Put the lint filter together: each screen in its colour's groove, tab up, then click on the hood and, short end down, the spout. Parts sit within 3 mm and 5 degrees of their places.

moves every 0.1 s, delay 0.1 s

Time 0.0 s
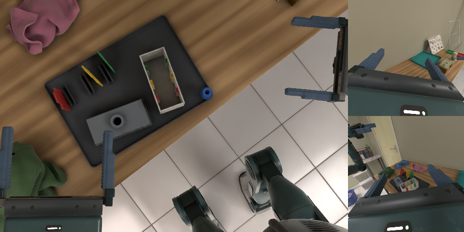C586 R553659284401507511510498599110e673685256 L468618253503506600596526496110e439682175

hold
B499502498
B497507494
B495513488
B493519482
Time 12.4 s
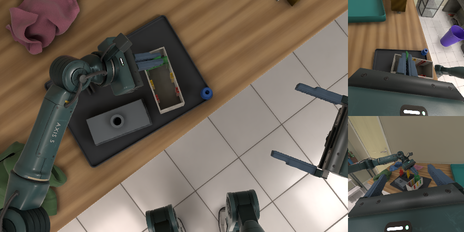C586 R551659257407507536536498593110e659685199 L496708295573563527534501406003e433678208

L500519500
L500514500
L500509500
L500506500500500500515
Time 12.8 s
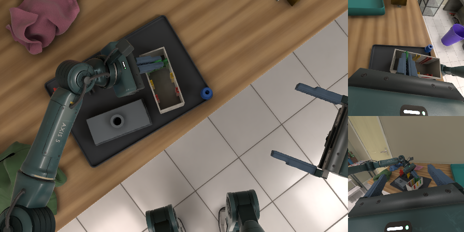C586 R551659257407507536536498593110e659685199 L496717295573563527534501406003e435682208

L501503500
L501501500
hold
hold
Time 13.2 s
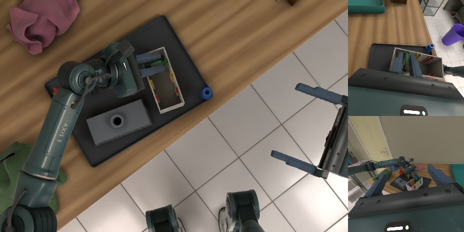C586 R551659257407507536536498593110e659685199 L497718295573563527534501406018e435683208

hold
L498495499
L496489499
L493480498
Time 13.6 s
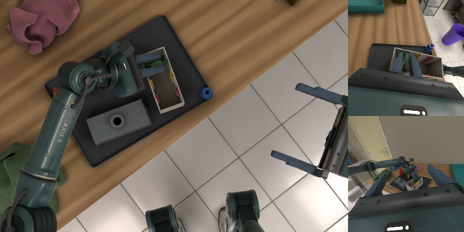C586 R551659257407507536536498593110e659685199 L496718295573563527534501406018e435683208

L490475497500498500500e488486495
L489480498500492500500e483486490
L489490499500486500500
L489496499500483500500
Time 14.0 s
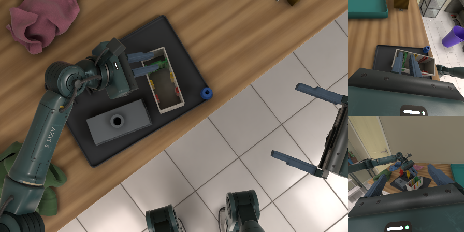C586 R551659257407507536536498593110e659684199 L492709294571563531539501408018e430678205

L490499499500482500500
L491501499500482500500
L491501499499482500500
L490501499499482500500
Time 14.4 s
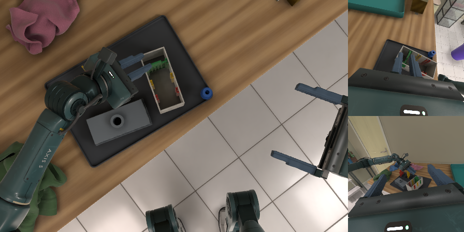C586 R551659257407507536536498593110e659685199 L488708294560563549562501422018e422675199

L489500499500482500500
L489501498500482500500
L490501498499482499500
L490501498499482499500
